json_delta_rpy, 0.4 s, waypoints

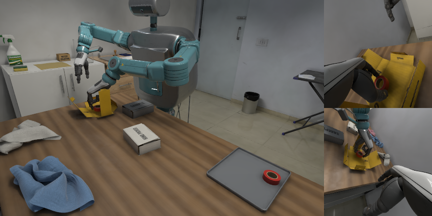R 458 -205 112, 0 0 -100, 82 57 0, 56, tips 15 -2 124, 15 95 126, 7 44 74. L 514 22 32, 0 -1 -100, -81 58 0, 24, tips 15 -20 124, 15 -72 125, 6 -45 63. Base. Camera 948 803 408, -69 -60 -40, -67 74 3

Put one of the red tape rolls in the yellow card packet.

{"right": {"position": {"x": 0.4, "y": 0.6, "z": -0.2}, "rotation": {"roll": 0.2, "pitch": -0.2, "yaw": 0.0}, "thumb": {"thumb_x": -0.2, "thumb_y": 0.6, "thumb_z": 0.0}, "index": {"index_x": 0.0, "index_y": 0.4, "index_z": 0.1}, "middle": {"middle_x": 0.1, "middle_y": 0.1, "middle_z": -0.1}}, "left": {"position": {"x": 0.1, "y": 0.0, "z": -12.1}, "rotation": {"roll": -0.1, "pitch": -0.1, "yaw": 0.0}, "grip": 0.26, "thumb": {"thumb_x": -0.1, "thumb_y": 1.2, "thumb_z": 0.1}, "index": {"index_x": 0.0, "index_y": -1.2, "index_z": 0.1}, "middle": {"middle_x": 0.1, "middle_y": 0.9, "middle_z": 0.1}}, "base": {"forward": 0.0, "left": 0.2, "turn_left": 0.0}}
